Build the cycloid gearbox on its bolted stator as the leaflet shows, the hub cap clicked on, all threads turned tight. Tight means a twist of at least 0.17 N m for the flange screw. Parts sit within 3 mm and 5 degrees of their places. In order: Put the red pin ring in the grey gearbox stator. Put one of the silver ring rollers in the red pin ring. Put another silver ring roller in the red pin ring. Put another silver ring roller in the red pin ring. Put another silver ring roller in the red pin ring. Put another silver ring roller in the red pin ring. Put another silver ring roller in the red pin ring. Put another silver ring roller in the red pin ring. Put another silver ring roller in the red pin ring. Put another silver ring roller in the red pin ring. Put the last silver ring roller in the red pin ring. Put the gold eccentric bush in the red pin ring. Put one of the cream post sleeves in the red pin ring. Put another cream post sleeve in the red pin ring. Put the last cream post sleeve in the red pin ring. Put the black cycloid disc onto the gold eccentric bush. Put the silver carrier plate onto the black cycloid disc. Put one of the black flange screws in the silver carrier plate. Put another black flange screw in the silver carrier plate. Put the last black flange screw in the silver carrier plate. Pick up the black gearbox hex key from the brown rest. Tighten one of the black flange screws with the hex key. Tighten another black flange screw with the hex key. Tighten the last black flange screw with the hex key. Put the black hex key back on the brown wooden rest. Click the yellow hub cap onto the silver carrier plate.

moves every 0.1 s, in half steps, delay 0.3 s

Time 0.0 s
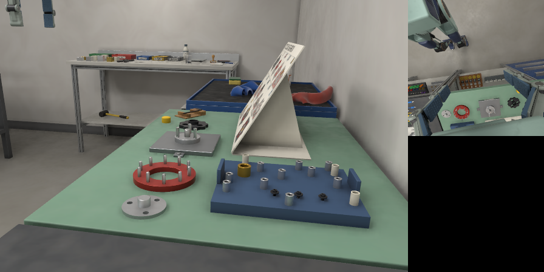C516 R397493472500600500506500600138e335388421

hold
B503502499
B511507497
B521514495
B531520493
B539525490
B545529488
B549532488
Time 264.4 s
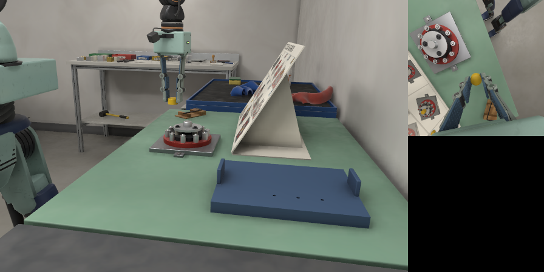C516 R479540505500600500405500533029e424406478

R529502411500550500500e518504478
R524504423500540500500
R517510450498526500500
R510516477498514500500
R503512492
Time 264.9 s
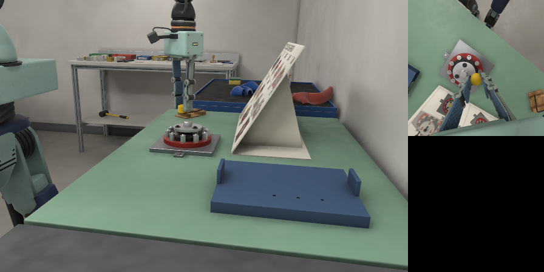C516 R489540476500600501438500578029e429406471

R500506498
R498504500
hold
R500502500
hold
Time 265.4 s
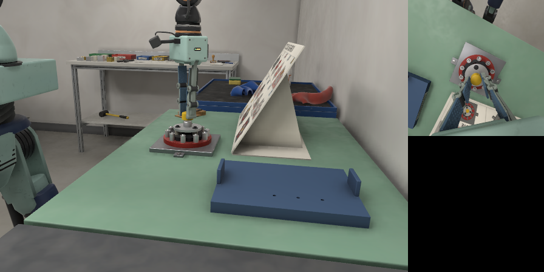C516 R492542468500600500449500586029e432408470

hold
R502502504
hold
R500508504
R500512502
R500510500
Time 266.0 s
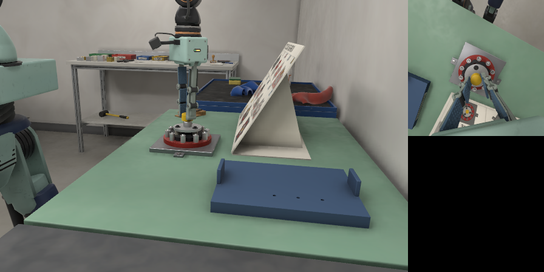C516 R492543469500600500449500586029e433408470

hold
hold
hold
R500510500
R500520500
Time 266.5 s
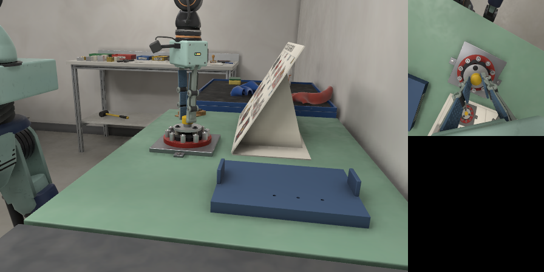C516 R492545469500600500449500586029e434409471

R502522500
R500518500
hold
R500516502500500500500
hold
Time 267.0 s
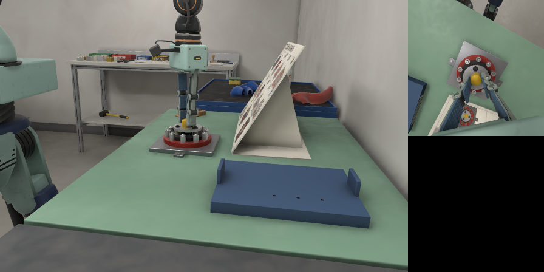C516 R492547469500600500449500586029e435411471

hold
R500510500
R500504500
R500500502
R500496502
R500494502
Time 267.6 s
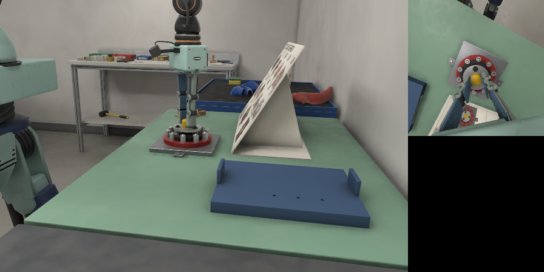C516 R492548469500600500449500586029e435411471

hold
hold
R500498500
R500500500500500500510
R500500502500500500509
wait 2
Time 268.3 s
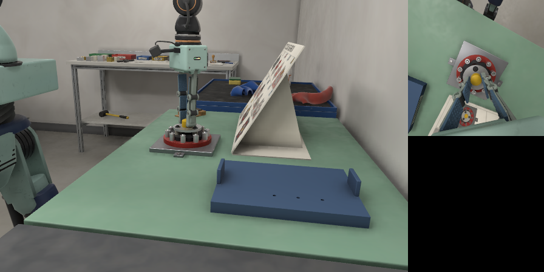C516 R492548469500600500449500586029e435411470

R500498498
R500478498
R500456498500500500522
R494442501
R484436502
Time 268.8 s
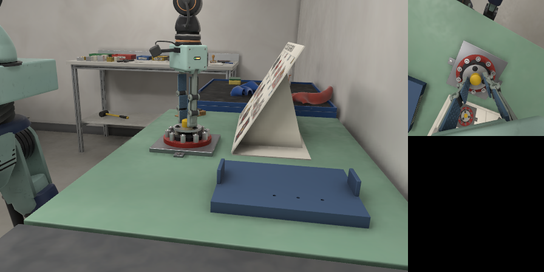C516 R492548469500600500449500586038e435410471

R465432508
R445432510
R439442510
R444452508
R460466506
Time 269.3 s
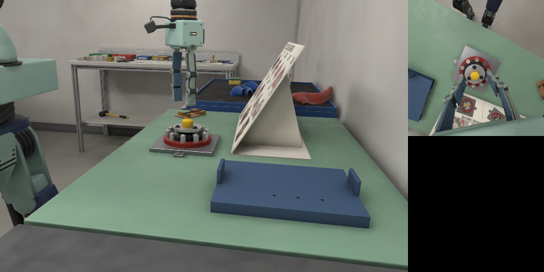C516 R489534469500600500449500586060e424401467

R474480505
R488492503
hold
hold
hold
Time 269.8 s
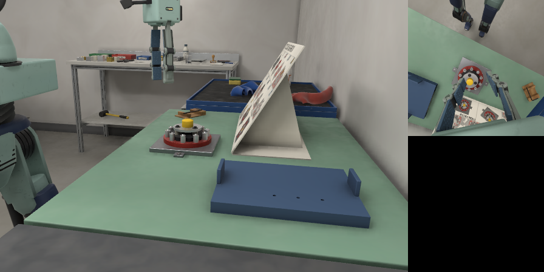C516 R475520472501600500449500586060e409393461

hold
hold
hold
hold
hold
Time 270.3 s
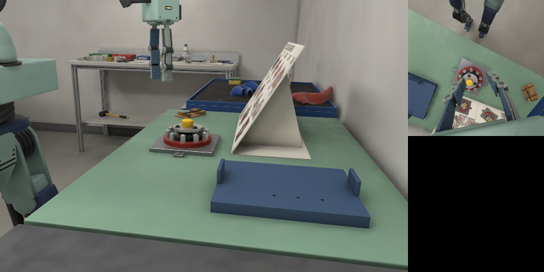C516 R475520472500600500449500586060e408393461

hold
hold
hold
hold
hold
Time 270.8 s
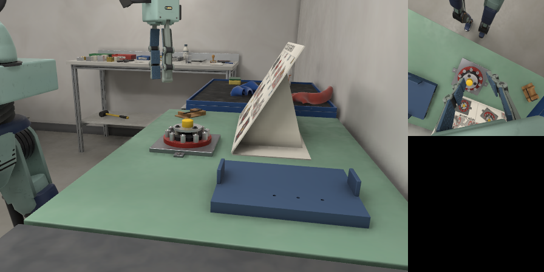C516 R475520472500600500449500586060e409393461

done
